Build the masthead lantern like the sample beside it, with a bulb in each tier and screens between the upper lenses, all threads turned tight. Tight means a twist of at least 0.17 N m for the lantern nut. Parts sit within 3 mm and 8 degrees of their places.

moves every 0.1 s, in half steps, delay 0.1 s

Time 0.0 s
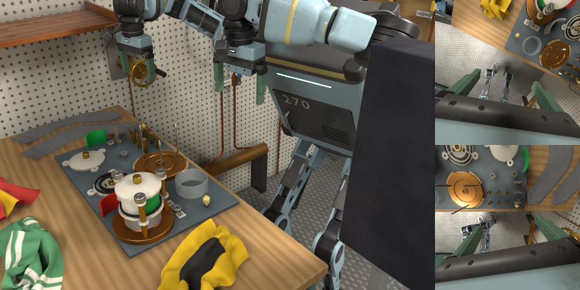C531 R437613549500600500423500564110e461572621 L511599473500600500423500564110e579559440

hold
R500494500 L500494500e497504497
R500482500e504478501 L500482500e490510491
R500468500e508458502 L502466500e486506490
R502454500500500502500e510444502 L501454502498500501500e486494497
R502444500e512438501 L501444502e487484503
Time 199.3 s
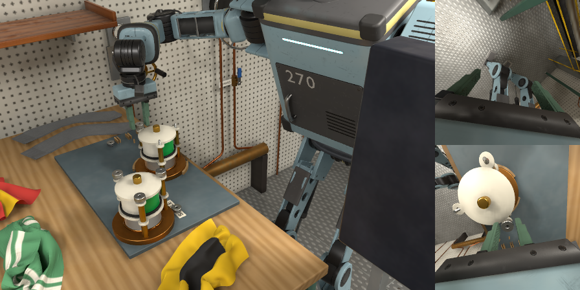C531 R441636512499600499424499435033e453586589 L594698452475596515412471537110e665637495

R500500500500382500500
R500500500500384500500
R500500500500384500500
R500500500500382500500e500492502
R500500500500382500500
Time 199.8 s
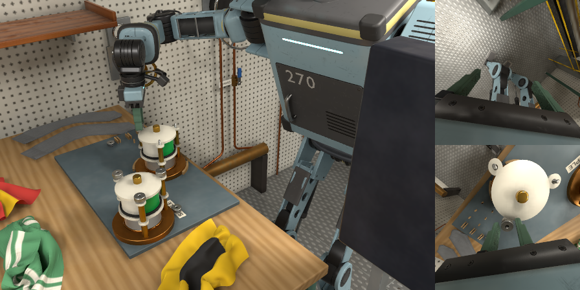C531 R441636512500600500521500402033e453586588 L594698453475596515412471537110e665637495

R500498500500386500500
R500500500500400500500
R500500500500424500487
R500500500500484500500
R500500500500546500500
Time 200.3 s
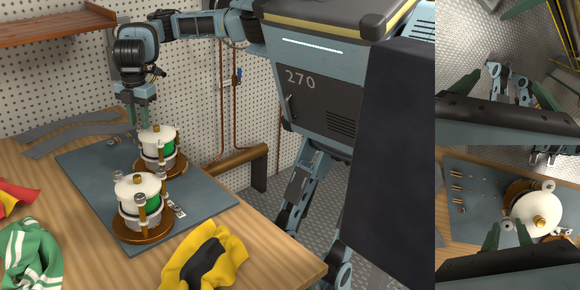C531 R441636512500600499591500459028e453585588 L594698452475596515412471537110e665637495

R500500500500588500500
R500500500500608500500
R500500500500616500494e500496502
R500500500500618500500
R500500500500618500500
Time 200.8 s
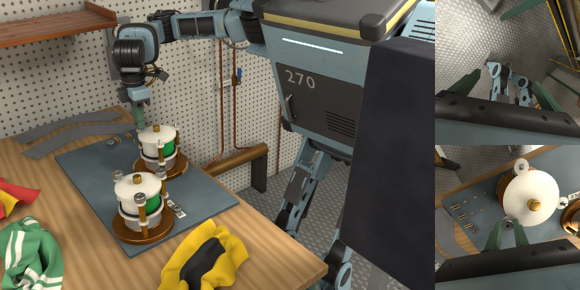C531 R440636512500600500539500408024e453586588 L594698453475596515412471537110e665637495

R500500500500616500500
R500500500500616500500
R500500498500618500500
R500500498500618500500e500498502
R500500498500618500500
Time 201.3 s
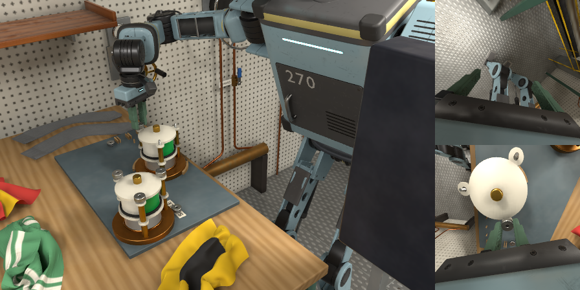C531 R440636512500600500437500422024e453586588 L594698452475596515412471537110e665637495

R500500498500618500500
R500500498500616502500
R500500498500616502500
R500500498498618500500e500496500
R500500498498618500500
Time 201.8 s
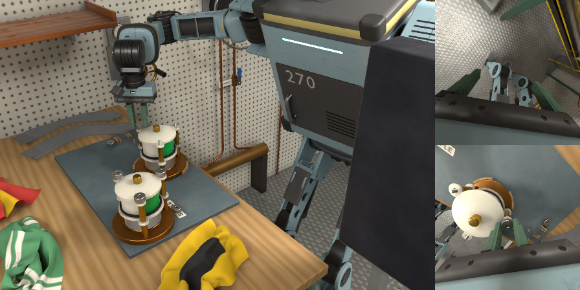C531 R441636512499600500402499519024e453587588 L594698453475596515412471537110e665637495

R500500498498618500500
R500500498500618500500
R500500498500616500500
R500500498500616500500
R500500500500618502500e500496502
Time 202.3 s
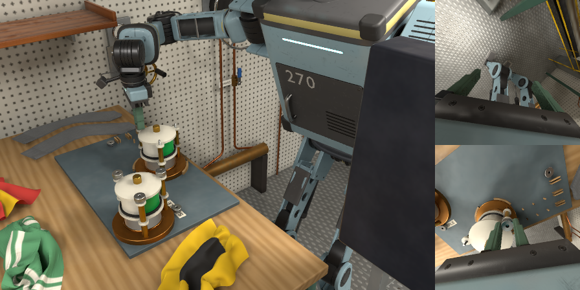C531 R441636512500600500470500596024e453587588 L594698453475596515412471537110e665637495

R500500500500618502500
R500500500498618500500
R500500500498618500500
R500500500500614500500
R500500500500600500500
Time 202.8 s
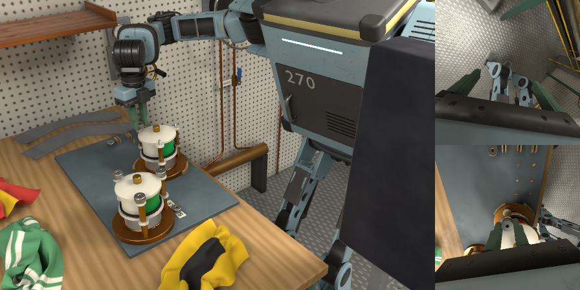C531 R441637512500600499571501571024e453587588 L594698452475596515412471537110e665637495

R500500500500580500500
R500500500500548500500
hold
hold
hold
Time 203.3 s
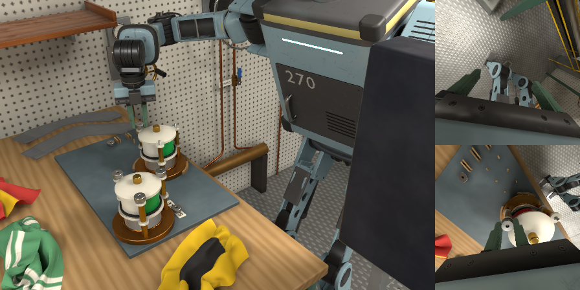C531 R441637512500600499598500519024e453588588 L594698452475596515412471537110e665637495

R500500500500468500510e500492502
R500500500500434500509
R500500500500408500500
R500500500500392500500
R500500500500384500500
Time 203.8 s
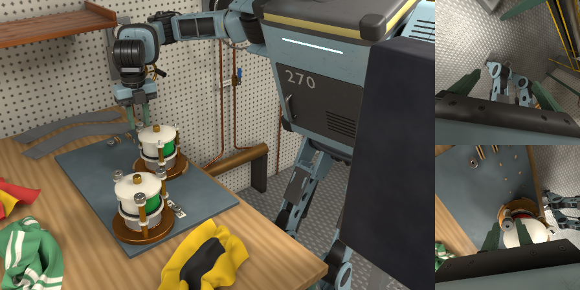C531 R441637512500600500582500557033e453587588 L594698452475596515412471537110e665637495

R500500500500382500500
R500500500500384500500
R500500500500384500500e498492498
R500500500500382500500
R500498500500382500500
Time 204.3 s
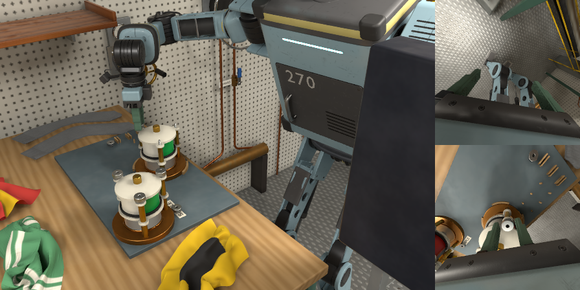C531 R441637512500600499500501600033e453587588 L594698453475596515412471537110e665637495

R500500500500384500500
R500500500500384500500
R500500500500382500500
R500500500500382502500
R500500500500382502500e500496500
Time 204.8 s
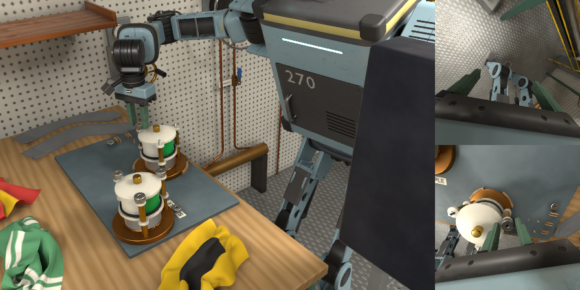C531 R441636512500600499407500537033e453587588 L594698452475596515412471537110e665637495

R500500500502384500500
R500500500502384500500
R500500500500382500500
R500500500500382500500e500492502
R500500500500382500500
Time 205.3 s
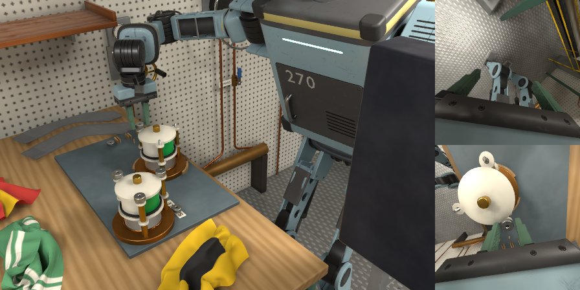C531 R441636512500600499424499435033e453586588 L594698452475596515412471537110e665637495

R500500500500382500500
R500500500500382500500
R500500500500384500500
R500500500500384500500
R500500500500382500500
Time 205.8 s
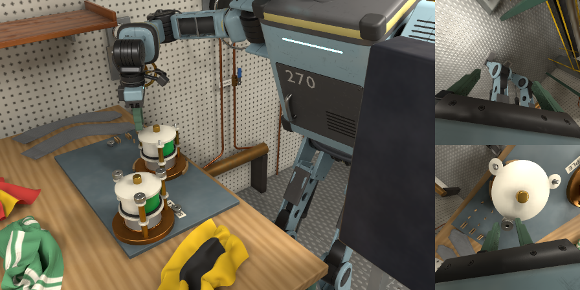C531 R441636512500600499522499402033e453586588 L594698453475596515412471537110e665637495

R500500500500384500500e500496502
R500500500500400502500
R500498500500426502487
R500500500500484500500
R500500500500546500500
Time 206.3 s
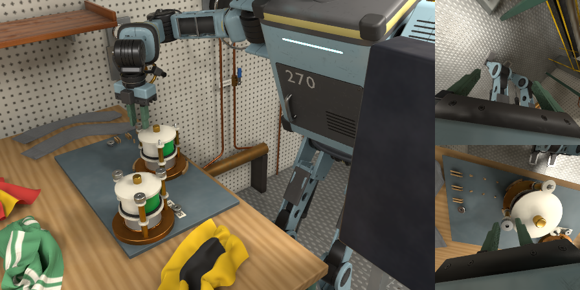C531 R441636512499600499591500459031e453585588 L594698453475596515412471537110e665637495

R500500500500588500500
R500500500500608500500e500496502
R500500500500616500495
R500502500500618500500
R500500500498618500500
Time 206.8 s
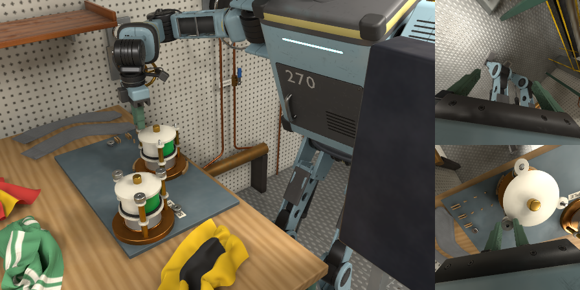C531 R440636512499600500539500408024e453585588 L594698452475596515412471537110e665637495

R500500500498616500500
R500500500500616500500
R500500498500618500500e498498498
R500500498500618500500
R500500498498618500500
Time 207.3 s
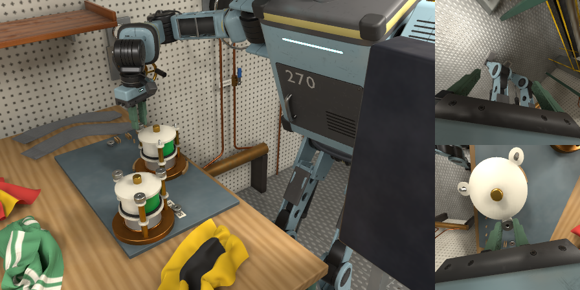C531 R440636512499600500437499422024e453586588 L594698453475596515412471537110e665637495

R500500498498618500500
R500500498498618500500
R500500498500616500500
R500500498500616500500e500496502
R500500498498618500500
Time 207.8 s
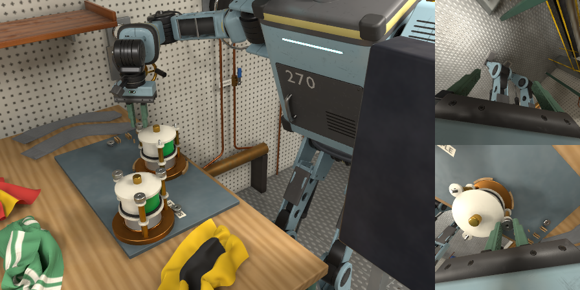C531 R441636512500600500402500519024e453587588 L594698453475596515412471537110e665637495

R500500498498618500500
R500500498500618500500
R500500498500618500500
R500500500500618500500
R500500500500616502500e500496502
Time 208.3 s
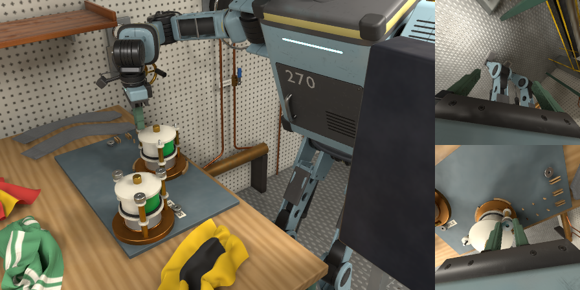C531 R441636512500600500471500596024e453587588 L594698453475596515412471537110e665637495

R500500500500616502500
R500500500498618500500
R500502500498618500500
R500502500500614500500
R500500500500600500500
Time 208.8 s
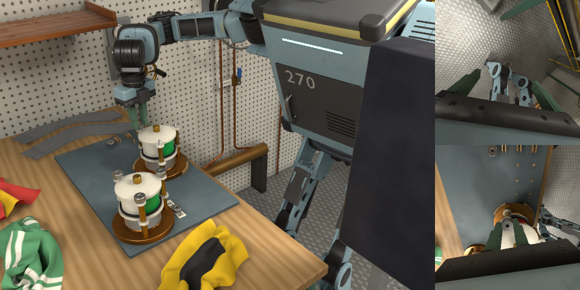C531 R441636512500600499571501571024e453587588 L594698452475596515412471537110e665637495

R500500500500580500500
R500500500500546500500
hold
hold
R500500500500500500500
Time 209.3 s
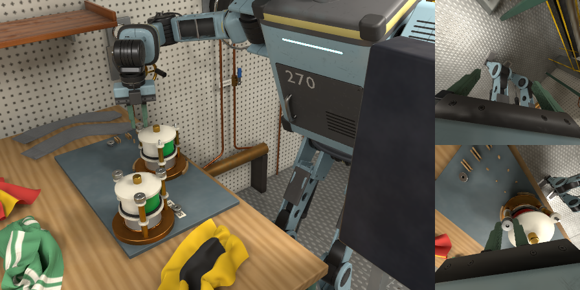C531 R441636512500600500598500520024e453588588 L594698452475596515412471537110e665637495

R500500500500496500510
R500500500500470500500e500492502
R500500500500440500500
R500500500500412500500
R500502500500394500500
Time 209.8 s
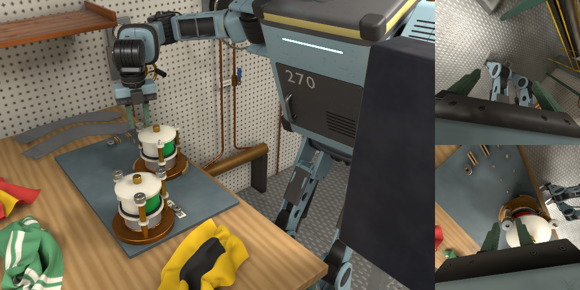C531 R440636512500600500591501541034e453587588 L594698452475596515412471537110e665637495

R500500500500388500500
R500500500500386500500
R500500500500386500500
R500500500500384500500e498492498
R500500500500384500500
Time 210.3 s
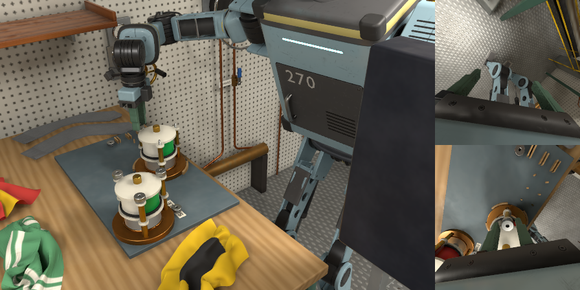C531 R440637512500600499514501599034e453587588 L594698452475596515412471537110e665637495

R500498500500386500500
R500500500502386500500
R500500500502386500500
R500500500500386500500
R500500500500386500500
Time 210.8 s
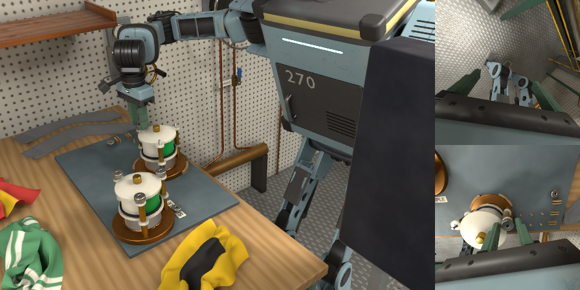C531 R440636512500600500420500560034e453587588 L594698452475596515412471537110e665637495

R500500500500384500500e500494502
R500500500500384500500
R500500500500386500500
R500500500500386500500
R500500500500386500500
